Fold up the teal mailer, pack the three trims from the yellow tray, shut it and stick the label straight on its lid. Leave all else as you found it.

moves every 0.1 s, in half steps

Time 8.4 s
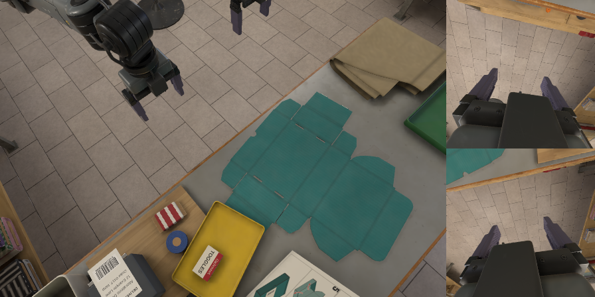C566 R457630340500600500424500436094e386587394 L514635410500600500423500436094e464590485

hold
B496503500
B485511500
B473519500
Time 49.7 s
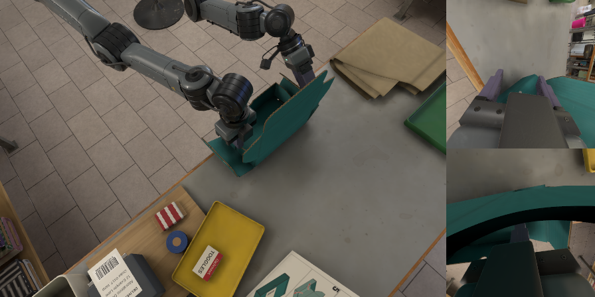C566 R502667329504600495424500435000e426625382 L556665368546570446511435425072e473655458

L451490459502502500503e518498503
L462494471506506496500
L470494474509512491500
L483502479513520485500
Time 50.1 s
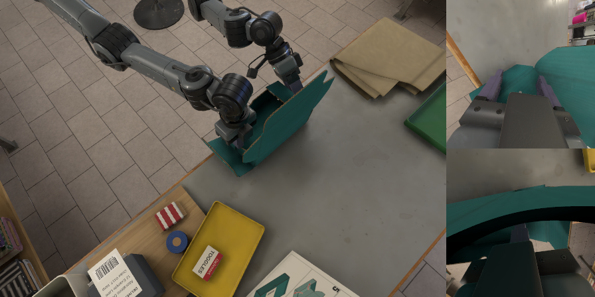C566 R502667329504600495424500435000e426625382 L548663361547571447508437423072e477654458

L489508485517526483496
L487514487519530483500
L489516487519530483490
L491518491521528483500
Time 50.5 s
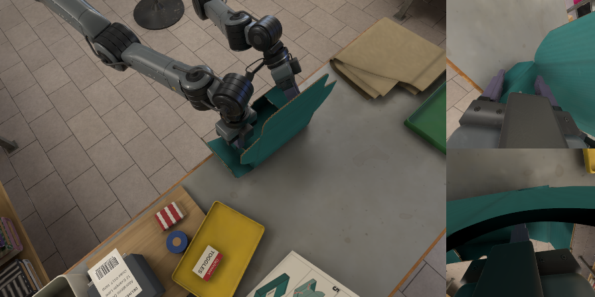C566 R503667329504600495424500435000e426625382 L547664357546572447481450416063e480654459

L491518493521528483492
L493522492521528484500
L495522492521528486490
L498526494523530486500
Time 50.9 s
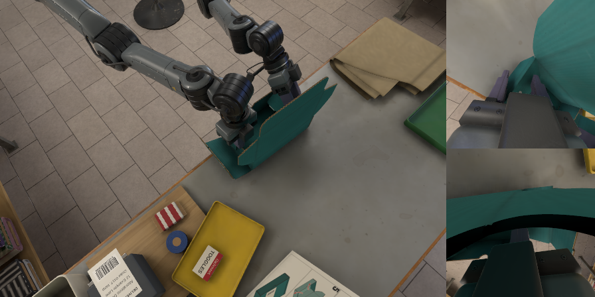C566 R503667329504600495424500435000e426625382 L547667356544574449458467416046e484653460

L498524496521530484490
L500522500521528484490
L500522500521530486495
L504520500521530486500
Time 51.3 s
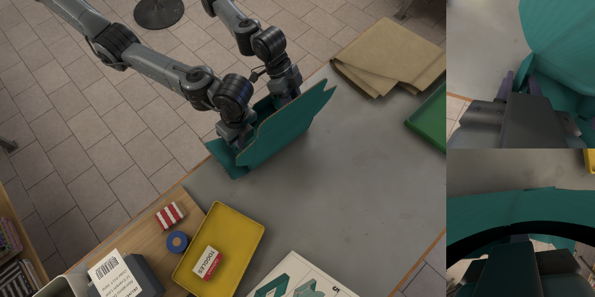C566 R503667328505600495424500435000e426625382 L547671354541577452436486424032e488652460

L506516500521530486492
L510514503519530485500
L510512505517528485490
L515510509511518487475
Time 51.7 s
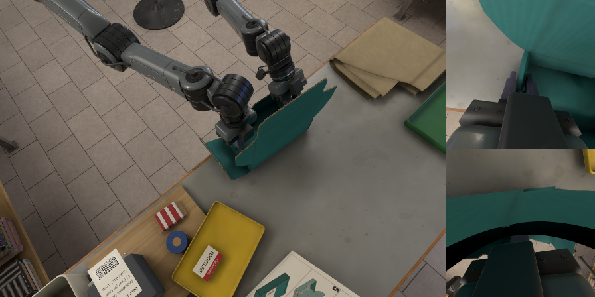C566 R503667328505600495424500435000e426625382 L549673354539579453420503440018e491650460

L517506509503506492500
L517504511494490498500
L519502513488478503500
L519502513490480499500
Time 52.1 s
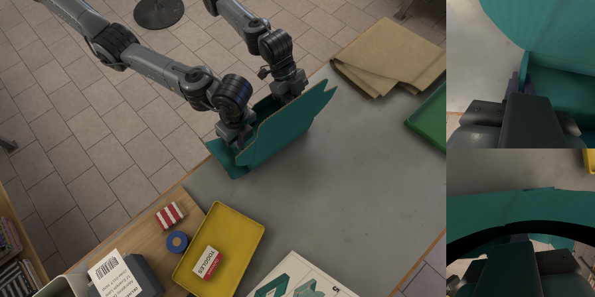C566 R502667328505600495424500435000e426625382 L549673354538579451421500439013e490651460

hold
hold
hold
L508506503494498496508
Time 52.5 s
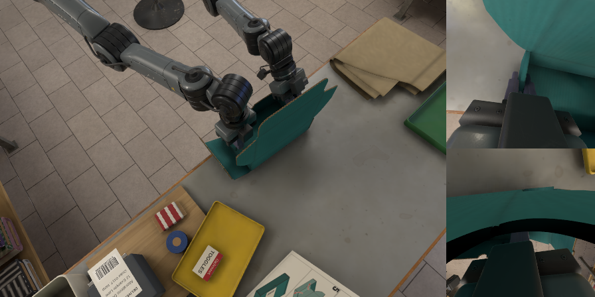C566 R502667328505600495424500435000e426625382 L549673354538579451421500439013e490651460

L500512500494506496500
L500526500496504496500
L500542500498502496508
L500550502498500498508
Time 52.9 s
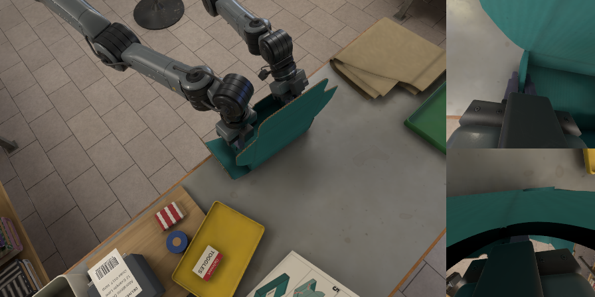C566 R503667328504600495424500435000e426625382 L550674353538576448419500442014e488652461

L496548506
L496548506
L496546506
L496542504
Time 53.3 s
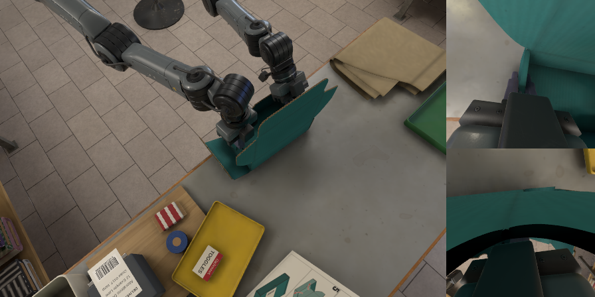C566 R503667328504600495424500435000e426625382 L550676353537577449419500442014e488652461

L496542504498498498510
L496542504498498498505
R490514505502502502500
R490474503502510500500
